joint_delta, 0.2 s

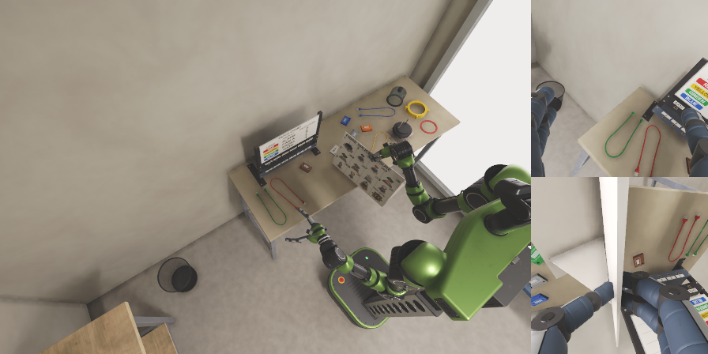R joints 5 6 126 -20 -102 -98, 549 -248 1147, 44 31 -84, -13 95 28, 0, tips 0 -11 143, 12 2 145, -12 1 145. L joints 34 -17 144 57 -63 75, 488 368 1259, 85 36 -39, 48 -83 28, 126, tips 0 75 145, 12 -74 147, -12 -74 147. Torso joints 781. Base. Camera 223 665 2552, 38 -24 -89, -60 -80 -5

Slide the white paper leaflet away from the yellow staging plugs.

R508484484506533505500t500530481i500471480m500472480 B500500500
